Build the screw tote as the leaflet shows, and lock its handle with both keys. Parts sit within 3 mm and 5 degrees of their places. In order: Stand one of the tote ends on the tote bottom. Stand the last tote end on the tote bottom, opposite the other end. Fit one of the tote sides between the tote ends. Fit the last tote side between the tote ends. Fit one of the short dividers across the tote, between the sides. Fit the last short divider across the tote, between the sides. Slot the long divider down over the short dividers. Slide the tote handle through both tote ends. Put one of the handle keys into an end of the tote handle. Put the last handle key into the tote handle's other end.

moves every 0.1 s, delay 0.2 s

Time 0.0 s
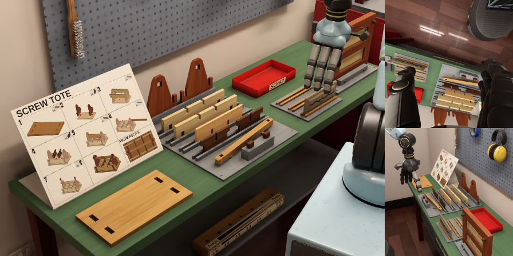C533 R603701638500600500449500414152t500408676i530590678m500590678r470590678e620558551

hold
R490500502500504500500t500503500i500497500m500497500r500497500
R475501505499511501500t500507500i500493500m500493500r500493500
R464502507499516502500t500510500i500490500m500490500r500490500
R460502508499518502500t500511499i500490499m500490499r500490499
R460502508499518502500t500509499i500490499m500490499r500490499
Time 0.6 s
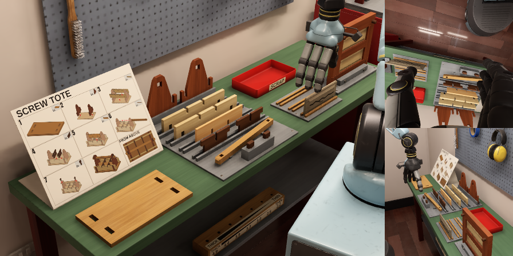C533 R594701640498600499437498422145t500414677i530583679m500583679r470583679e616559553

R459503508499518502500t500508500i500490500m500490500r500490500
R459503508499518502500t500507500i500489500m500489500r500489500
R460502508499518502500t500506500i500489500m500489500r500489500
R459501508499518502500t500507500i500488500m500488500r500488500
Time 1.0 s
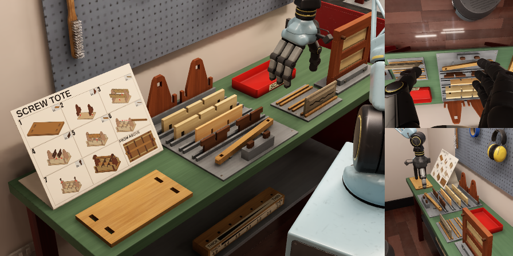C533 R576702644495600498418495443122t500425676i530570678m500570678r470570678e606561558

R459502508499518502500t500507499i500489500m500489500r500489500
R460503508500518502500t500508499i500489500m500489500r500489500
R459502507500518502500t500509499i500489500m500489500r500489500
R459501508499518502500t500509500i500488500m500488500r500488500
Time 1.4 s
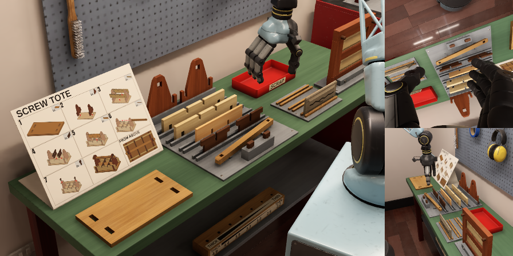C533 R558703647492600499406492468101t500432676i530556678m500556678r470556678e596564562

R459502508499518502500t500510500i500488500m500488500r500488500
R460503508500518502500t500511500i500488500m500488500r500488500
R459502507500518502500t500511500i500488500m500488500r500488500
R459502507499518502500t500510500i500488500m500488500r500488500
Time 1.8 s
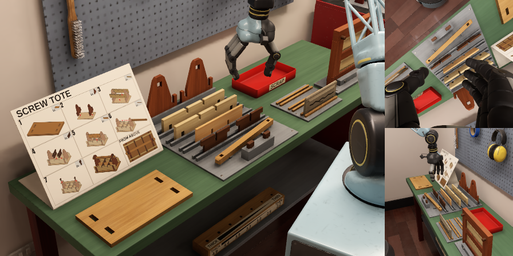C533 R540704651489599500401489496077t500443676i530543678m500543678r470543678e585567565

R459502508499518503500t500511500i500488500m500488500r500488500
R460502508500518503500t500511500i500488500m500488500r500488500
R460502507500518502500t500512500i500495500m500495500r500495500
R459502508499518502500t500512500i500495500m500495500r500495500
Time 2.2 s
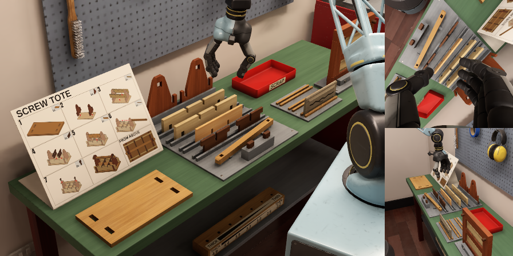C533 R524705654486599501403486520054t500453676i530530678m500530678r470530678e577571567

R459503508499518502500t500512500
R459503509500518502500t500512500
R457503510500518502500t500503500i500498500m500498500r500498500
R459504512500516502500t500509497i500494498m500494498r500494498
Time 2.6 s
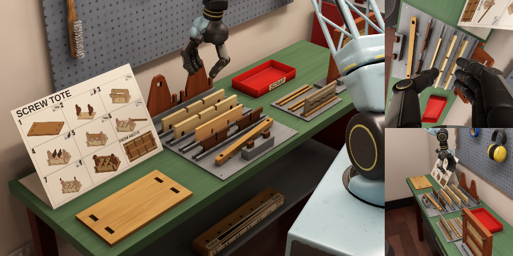C533 R506706657484599503413485546035t500466676i530524678m500524678r470524678e565576568

R465505514500512502500t500502500i500499500m500499500r500499500
R472504513500508502500t500501500
R478504512500506501500t500508498i500497499m500497499r500497499
R481504512500504501500t500500501i500502501m500502501r500502501
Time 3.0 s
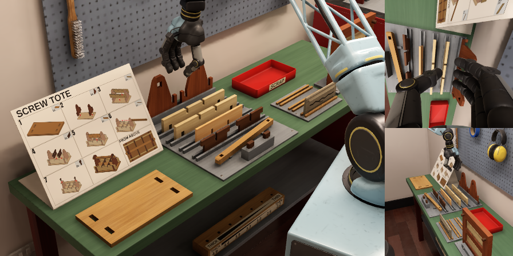C533 R489708663483598506425483564025t500473675i530521677m500521677r470521677e552584570

R482505512501503501500t500500501i500501500m500501500r500501500
R484505513501502500500t500498502i500503501m500503501r500503501
R484505513500502500500
R484506513
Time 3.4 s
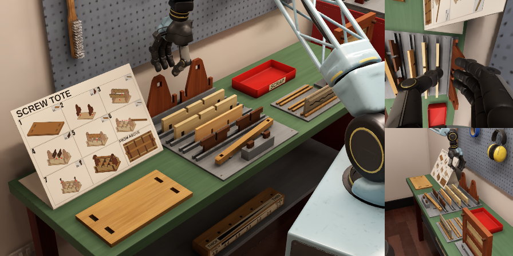C533 R480710669483598507430483569025t500474676i530522678m500522678r470522678e545594573

R485506515t500501500
R487504513
R490504510
R494503506
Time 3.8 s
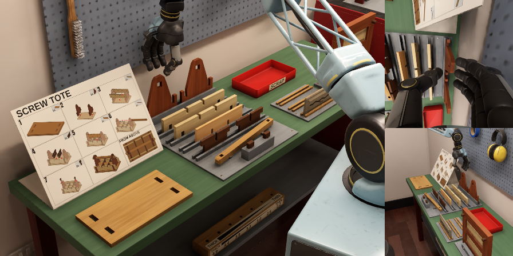C533 R474712674483598507430483570026t500474676i530523678m500523678r470523678e542602576

R497501504
hold
hold
hold
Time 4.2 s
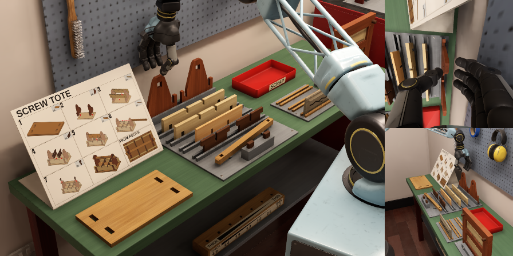C533 R471714677483598507430483570026t500474676i530523678m500523678r470523678e540607578

hold
R499501500
R499508499
R499517498
R499526499
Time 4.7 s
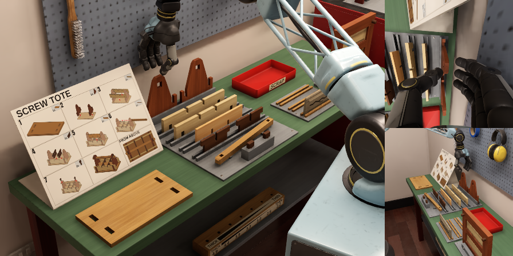C533 R471714677483598507430483570026t500474676i530523678m500523678r470523678e539608578

R500531500499500499500
R500532500498500498500
R499528500498500498500t500502500i500498500m500498500r500498500
R499522499498500498500t500506500i500495500m500495500r500495500
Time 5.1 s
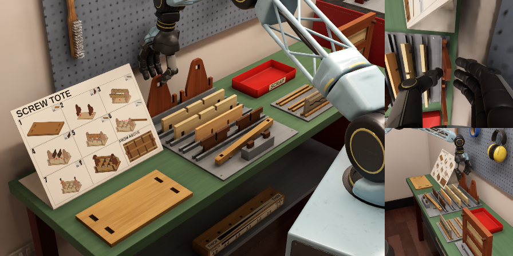C533 R471724676484598506430484570026t500474676i530523678m500523678r470523678e538613580

R499516500498500498500
R500509500t500506500i500495500m500495500r500495500
Rt500506500i500495500m500495500r500495500
Rt500506500i500495500m500495500r500495500
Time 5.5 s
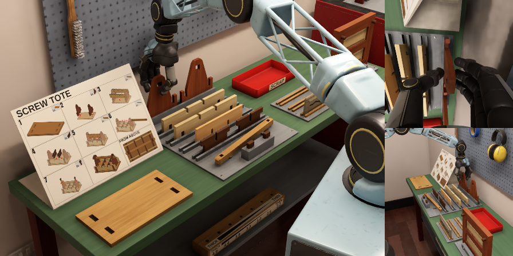C533 R471734676487599503430489570018t500478676i530520678m500520678r470520678e536623582

Rt500506500i500495500m500495500r500495500
Rt500501500i500499500m500498500r500495500
Rt500510496i500495498m500495498r500495498
Rt500519491i500490496m500491496r500491496
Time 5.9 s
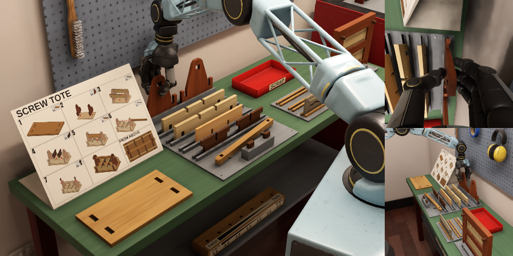C533 R471735676487599503430489570009t500483677i530515679m500515679r470515679e536623582

Rt500527486i500486494m500487494r500488494
hold
Ri500486494m500487494r500487494
R500498500m500487495r500487495
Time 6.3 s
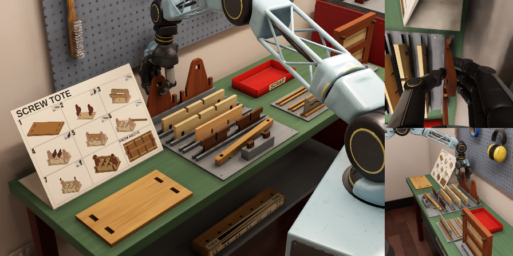C533 R471735676487599503430489570006t500484676i530514678m500514678r470513678e536623582

R500489500
R500479499
R501468498
R503462496
R508456492
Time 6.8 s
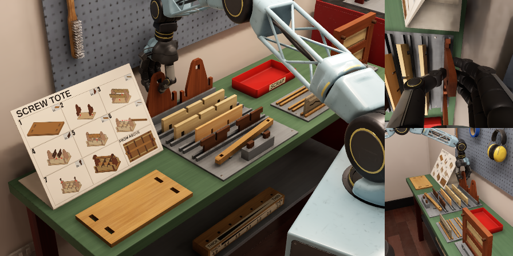C533 R471731676487599503430489570006t500485676i530514678m500514678r470513678e536620582

R514455486500499500500
R521464476500495500500
R527476467499491499500
R531487461499487499500
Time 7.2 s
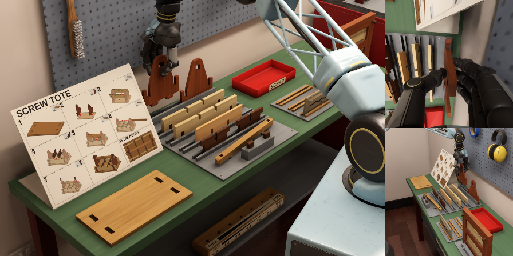C533 R475711671486599503429488569006t500485676i530514678m500514678r470513678e542599575

R532495458499485500500
R531500455499484500500
R529501454499483499500
R521501451499482499500
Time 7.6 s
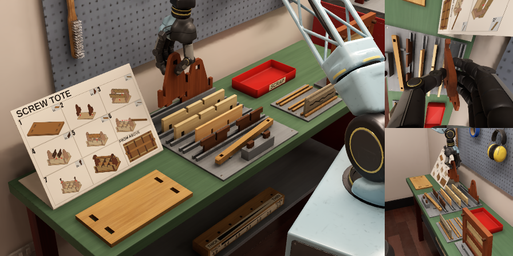C533 R489706654486599501417488554006t500485676i530514678m500514678r470513678e553580566

R512501448499481499500
R500502448499481499500
R489502448499482499500
R480502451499483499500
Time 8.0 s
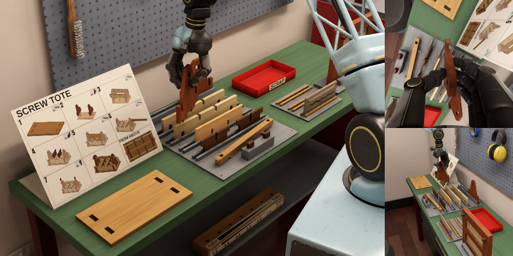C533 R496707632487599497405489529006t500485676i530514678m500514678r470513678e560568558

R474503453499484499500
R469503455500485500500
R469503455500485500500
R468502455499485500500
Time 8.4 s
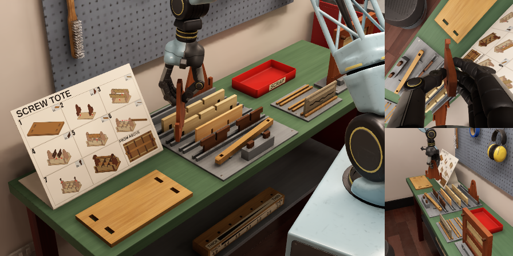C533 R489708613489599494401489507006t500485676i530514678m500514678r470513678e557565553

R469502456499485500500
R468503456500486500500
R469503455500486500500
R469502454499485500500
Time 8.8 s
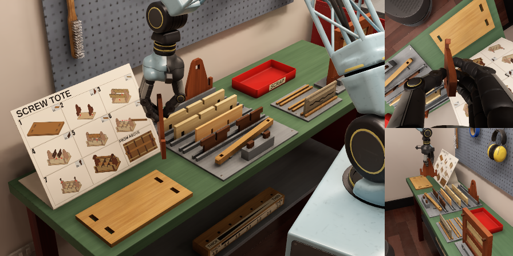C533 R473709591491599492402490481006t500485676i530514678m500514678r470513678e549564546

R469502456499485500500
R469503456500485500500
R468503455500485500500
R468503455500486500500
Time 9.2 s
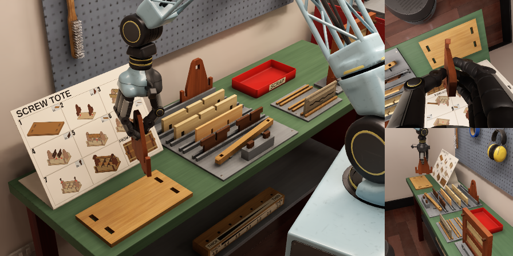C533 R461711574493599490408490463006t500485676i530514678m500514678r470513678e544565543

R469502456500486500500
R470503457500485500500
R471505458500486501500
R478515469499490501500
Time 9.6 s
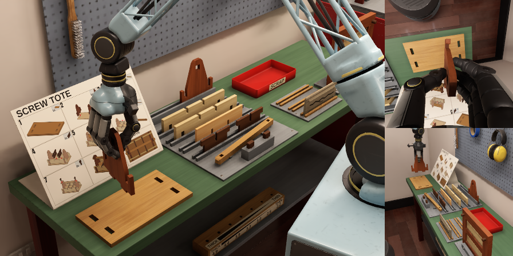C533 R446712551496599489420491441006t500485676i530514678m500514678r470513678e532568536

R487523482500494500500
R495522493
R499515498
R501507500
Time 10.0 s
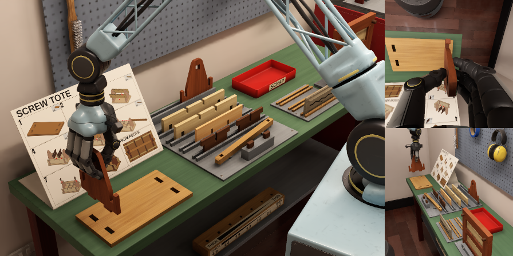C533 R438718540498599488429490431006t500485676i530514678m500514678r470513678e525573535

R501503501
hold
hold
R500500500
